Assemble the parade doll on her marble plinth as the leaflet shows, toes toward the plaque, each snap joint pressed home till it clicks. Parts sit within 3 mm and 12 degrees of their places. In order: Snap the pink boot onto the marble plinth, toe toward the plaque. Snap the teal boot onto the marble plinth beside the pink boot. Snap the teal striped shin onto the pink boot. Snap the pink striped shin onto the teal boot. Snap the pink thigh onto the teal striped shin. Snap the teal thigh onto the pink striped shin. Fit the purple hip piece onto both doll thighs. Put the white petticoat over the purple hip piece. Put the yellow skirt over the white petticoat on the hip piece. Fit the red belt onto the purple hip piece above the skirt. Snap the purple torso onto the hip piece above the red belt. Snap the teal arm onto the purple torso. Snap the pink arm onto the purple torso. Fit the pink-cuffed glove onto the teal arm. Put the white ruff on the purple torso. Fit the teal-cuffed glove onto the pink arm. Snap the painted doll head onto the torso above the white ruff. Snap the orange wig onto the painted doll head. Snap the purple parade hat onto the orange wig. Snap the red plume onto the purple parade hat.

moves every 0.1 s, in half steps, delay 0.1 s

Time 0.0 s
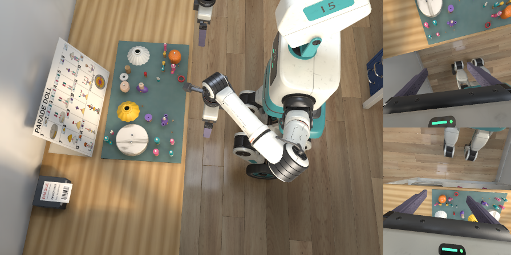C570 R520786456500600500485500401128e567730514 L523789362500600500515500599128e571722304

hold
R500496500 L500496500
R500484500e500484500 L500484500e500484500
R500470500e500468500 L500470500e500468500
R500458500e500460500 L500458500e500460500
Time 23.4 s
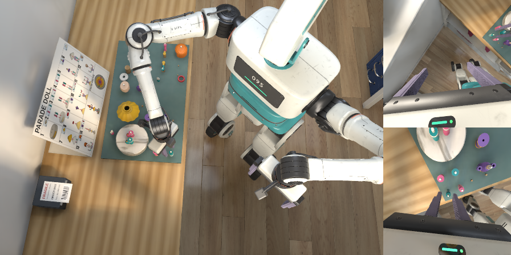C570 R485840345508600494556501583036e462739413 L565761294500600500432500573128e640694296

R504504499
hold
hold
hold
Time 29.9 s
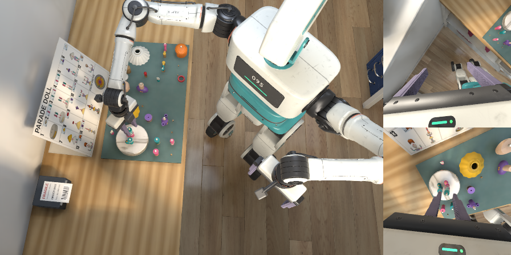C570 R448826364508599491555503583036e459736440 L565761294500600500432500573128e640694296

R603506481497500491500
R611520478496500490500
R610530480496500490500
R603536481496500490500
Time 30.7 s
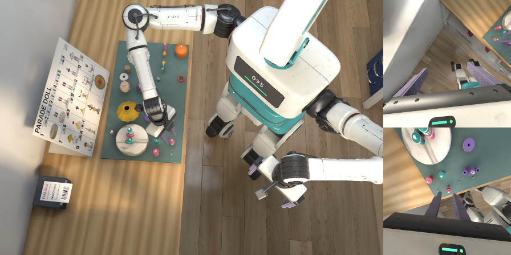C570 R487838358518598488556500583036e459740431 L565761294500600500432500573128e640694296

R500514500
hold
hold
hold
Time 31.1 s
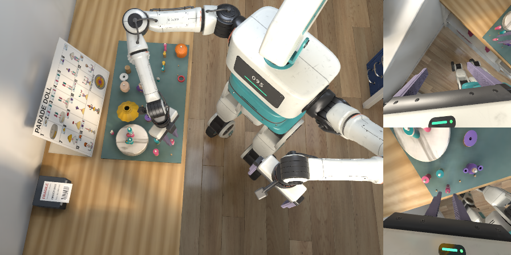C570 R488841358519598488556500583036e459741431 L565761294500600500432500573128e640694296

hold
R499510501497498500500
R498522504
R500536503
R500544500e500516486
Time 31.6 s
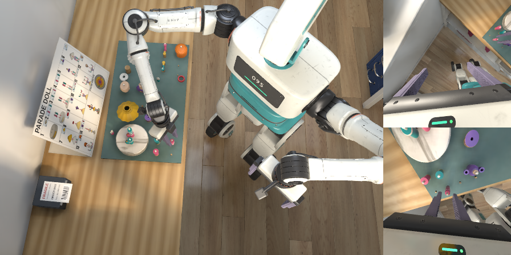C570 R487846358519597487555501584036e458744431 L565761294500600500432500573128e640694296

R500538500
R500524500500500500464
R500512500
hold
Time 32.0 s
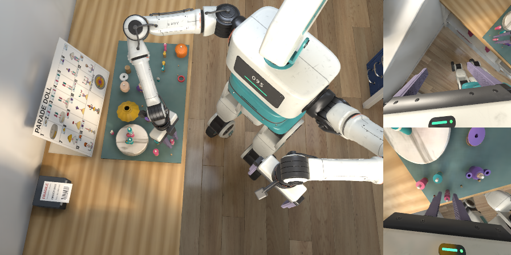C570 R487852358519597487555500584036e459746429 L565761294500600500432500573128e640694296

hold
hold
hold
hold
hold
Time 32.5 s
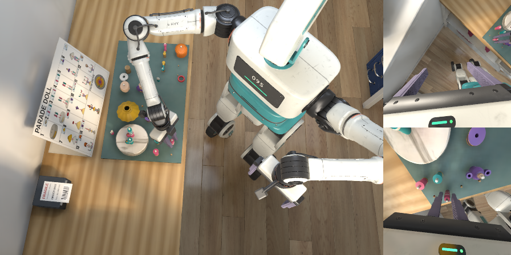C570 R487852358519597487555501584018e459746429 L565761294500600500432500573128e640694296

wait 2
R500498500
R500486500
R499468499
R496446498500502500500
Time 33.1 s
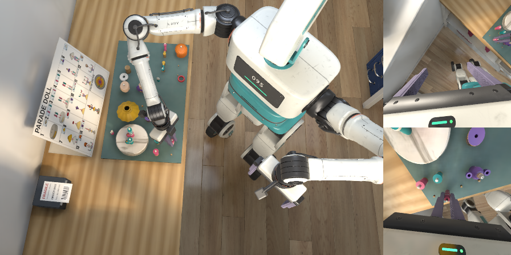C570 R487849358519597487555501584018e459745430 L565761294500600500432500573128e640694296

R486430500500506500500
R450434500501516499500
R410446497501530499500
R384460493500546500500
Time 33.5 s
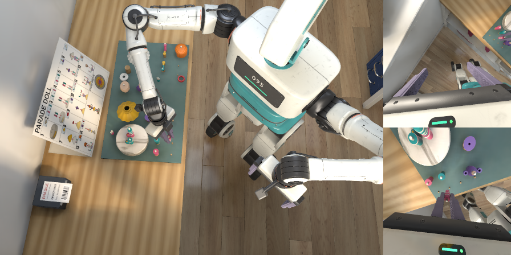C570 R479835358518597486563500578018e458739437 L565761294500600500432500573128e640694296

R374472494500554500500e502486520
R380478494500548500500
R397484495501534501500
R428496496500520503500
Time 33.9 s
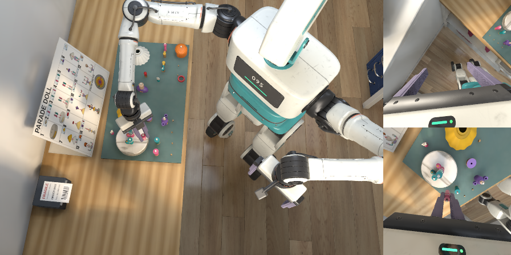C570 R453829356512597480586499551018e459738438 L565761294500600500432500573128e640694296

R460504499500510503500
R483504499
hold
hold
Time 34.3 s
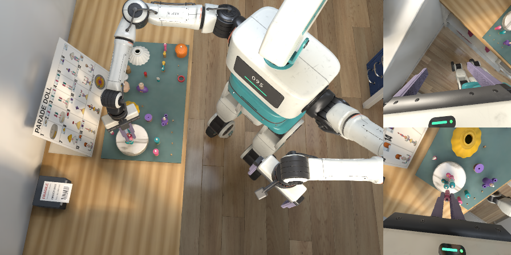C570 R445829356510597480590500545018e459738438 L565761294500600500432500573128e640694296

R500500500
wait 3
R494506503
R488514505
R488518505
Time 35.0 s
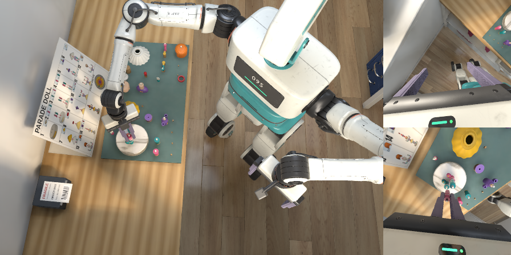C570 R444830356510597480589500545018e458739438 L565761294500600500432500573128e640694296

R494520503
R500520500
R500518500
R500516500
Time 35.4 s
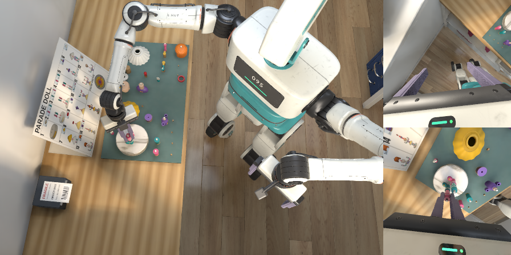C570 R443834357510597480589500545018e458741437 L565761294500600500432500573128e640694296

R500514500
hold
hold
R500514500
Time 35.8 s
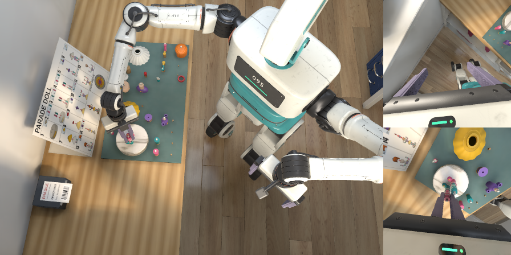C570 R443835357510597479589501545018e458742437 L565761294500600500432500573128e640694296

hold
R500512500
R500506500
R499498501
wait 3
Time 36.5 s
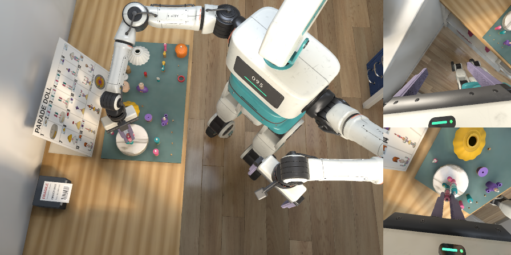C570 R443835357510597479589500545018e458741437 L565761294500600500432500573128e640694296

R500500500
R500502500500500500513
hold
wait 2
R500498500500500500509
